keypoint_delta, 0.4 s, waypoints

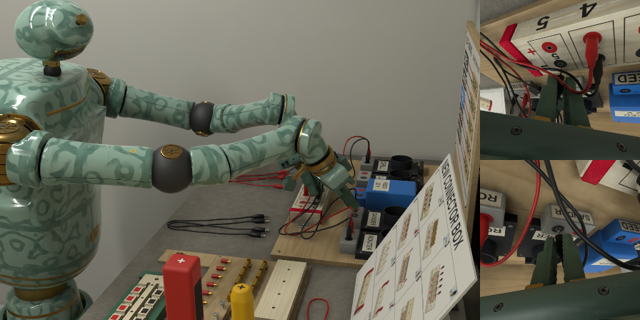R 230 556 1215, 54 82 18, -33 1 95, 9. L 160 552 1286, 37 82 -44, 77 0 64, 9. Base. Camera 625, -1 34 94, 100 3 0

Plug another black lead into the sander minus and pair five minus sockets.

R500506501496501509502500491 L484501505493499495507499507 B500500500
